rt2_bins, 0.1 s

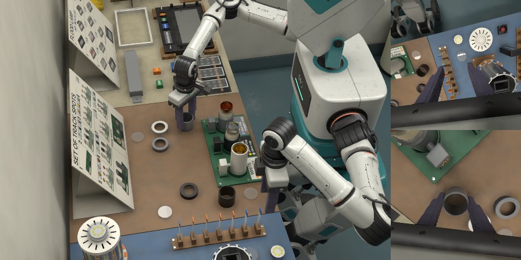R 489 -157 29, 0 0 -100, 71 71 0, 54. L 311 370 267, 0 0 -100, 0 100 0, 55. Base. Camera 571 1162 1422, -6 -67 -74, -100 9 0

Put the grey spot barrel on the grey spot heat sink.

0 128 128 132 128 128 128 160 128 128 128 128 128 128 146 128 128 128
